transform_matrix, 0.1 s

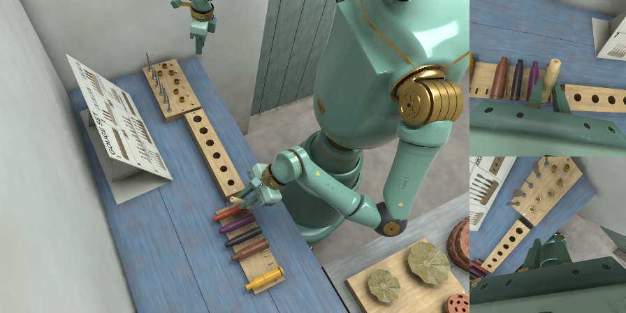R 498 -263 1016, 6 -2 -100, -34 -94 -1, 26. L 456 243 878, 59 5 -80, 13 -99 4, 19. Base. Camera 621 643 1814, -16 -50 -85, -98 21 6
right matrix: 0.939 -0.339 0.062 0.498 -0.339 -0.941 -0.015 -0.263 0.064 -0.007 -0.998 1.016; gripper: 0.026
left matrix: 0.794 0.130 0.594 0.456 0.128 -0.991 0.046 0.243 0.594 0.039 -0.803 0.878; gripper: 0.019
base: 0.000 0.000 0.000

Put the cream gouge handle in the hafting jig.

right matrix: 0.939 -0.339 0.063 0.498 -0.339 -0.941 -0.015 -0.263 0.064 -0.007 -0.998 1.016
left matrix: 0.687 0.116 0.718 0.457 0.104 -0.993 0.061 0.217 0.719 0.032 -0.694 0.886; gripper: 0.000
